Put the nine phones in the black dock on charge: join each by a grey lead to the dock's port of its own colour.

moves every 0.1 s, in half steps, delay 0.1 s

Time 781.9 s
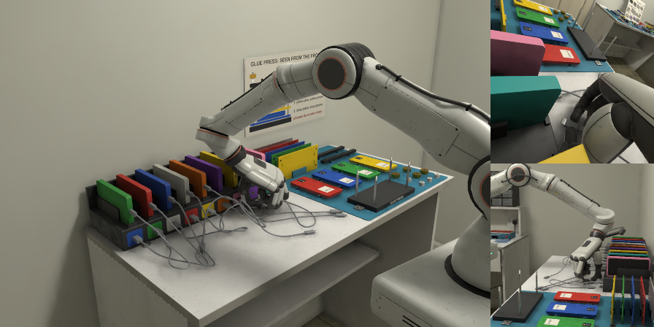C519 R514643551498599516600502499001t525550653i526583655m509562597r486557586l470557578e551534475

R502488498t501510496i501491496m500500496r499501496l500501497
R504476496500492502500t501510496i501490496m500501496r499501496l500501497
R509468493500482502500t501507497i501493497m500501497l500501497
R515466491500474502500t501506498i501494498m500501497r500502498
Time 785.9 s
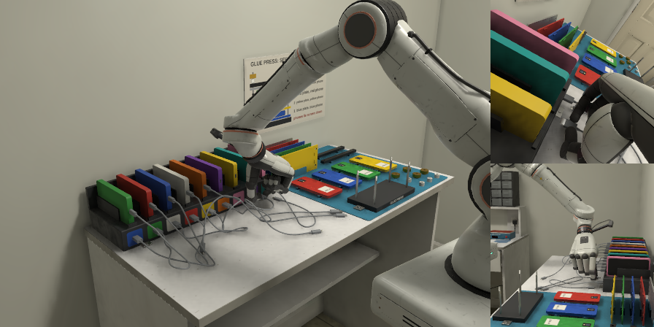C519 R513638557489599513575499566002t525551654i526583657m509564589r485561579l468560572e561514467

R491498511t501506498i501494497
R491498509
R495498508i501493497
R498498506
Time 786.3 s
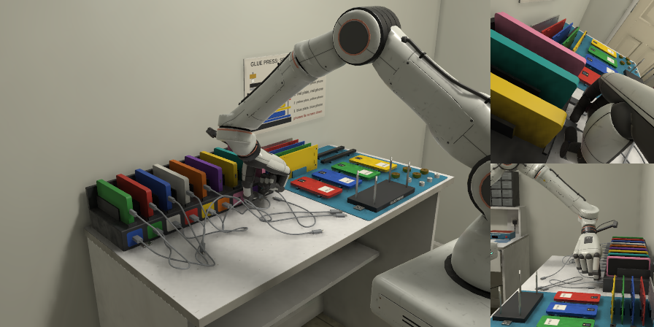C519 R511637559491599513576499565002t525551655i526583657m509564589r485561579l468560572e559517469

R498498504
Rt501505498i501495497
Rt502506497i501493496
Rt502508497i501492496
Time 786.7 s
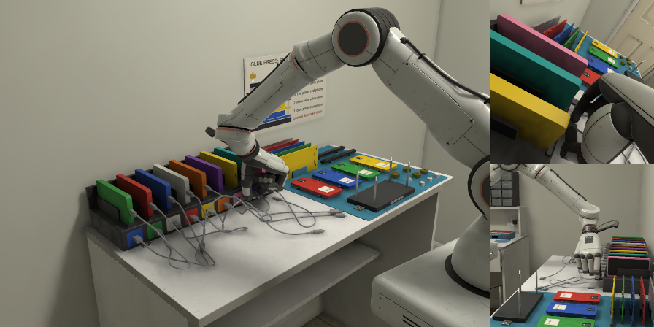C519 R510637560491599513576499565002t524551655i526582657m509564589r485561579l468560572e558517469

Rt502509496
R502498502t502510496i502490495
Rt502511495i502489494
Rt502512495
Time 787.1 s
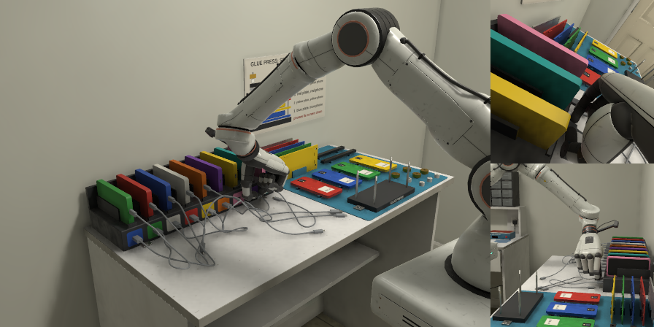C519 R510638560490599513576499565002t525551655i526582656m509564589r485561579l468560572e558518469

hold
R498498506
R493498507
R495496508
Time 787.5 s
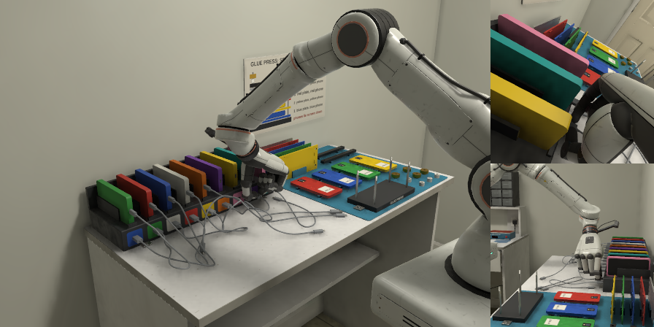C519 R510638560491599513576499565001t523551655i526582656m509564589r485561579l468560572e558518469

hold
hold
R500498502
hold
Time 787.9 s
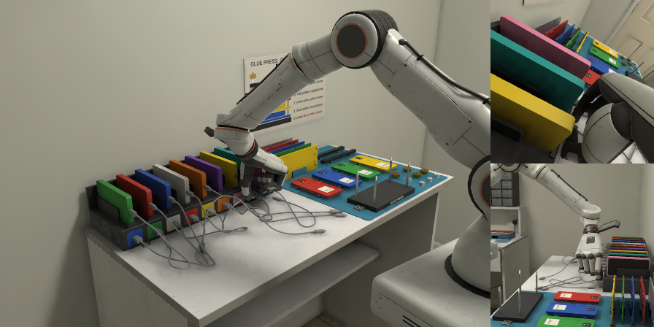C519 R509638561491599513576499565001t523551655i526582656m509564589r485561579l468560572e558518470

R502498498
R506496494
R511498491
R513498487t502509496i501493497
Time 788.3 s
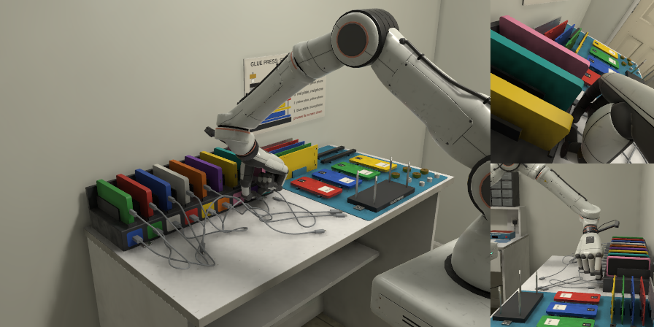C519 R510637560490599513576499565001t525550655i526582656m509564589r485561579l468560572e558518469

R513498485t502506497i501496498
R513498485
R513498489
R509498493
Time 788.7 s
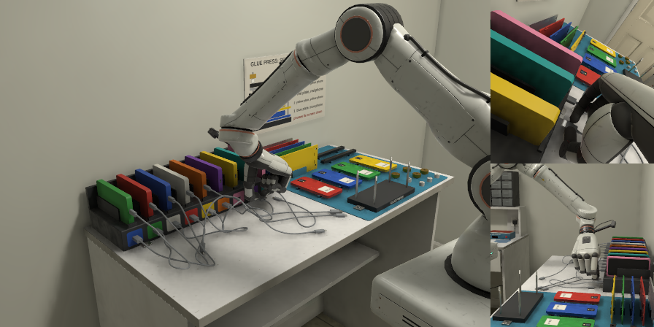C519 R512638557490599513576499565001t526551655i526582656m509564589r485561579l468560572e559515468

R506498496
hold
hold
R502498498
